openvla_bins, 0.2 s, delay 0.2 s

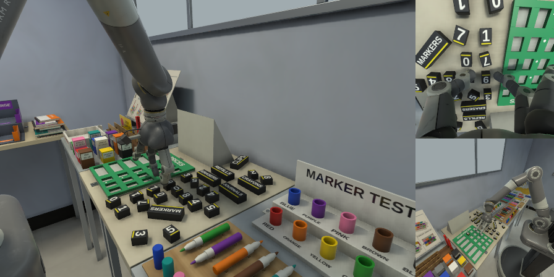R -147 108 760, -1 92 38, -57 -32 76, 38, tips 0 -32 176, 30 124 157, 0 30 178, -30 124 157. Base. Camera 1253, -3 -95 -32

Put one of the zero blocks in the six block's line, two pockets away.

130 137 122 128 129 129 64 128 128 128 128 128 128 128 128 128 128 128 128 128 128 128
